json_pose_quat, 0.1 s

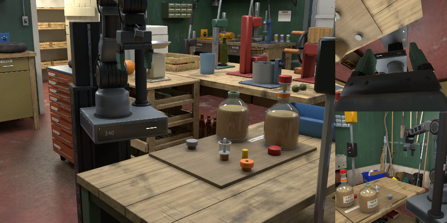R 442 -30 342, 0 0 -100, 0 -100 0, 74. Camera 1564 -403 497, -89 38 -25, 40 92 0
{"arm": {"position": [0.442, -0.030, 0.342], "rotation": [0.001, 1.000, 0.000, -0.001], "gripper": 0.074}}

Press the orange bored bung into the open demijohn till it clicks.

{"arm": {"position": [0.465, 0.011, 0.313], "rotation": [0.000, 1.000, 0.000, 0.000], "gripper": 0.059}}
